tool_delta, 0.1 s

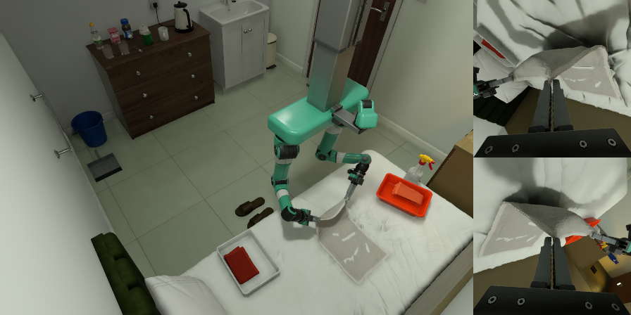R 414 1467 861, 76 62 22, 22 -55 80, 3. L 606 1466 1004, -44 62 -65, 83 55 -3, 3. Base. Camera 2087, -2 74 67, 100 2 0

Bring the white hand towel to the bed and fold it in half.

R500500500500500500497 L500500500500500500497 B505500500
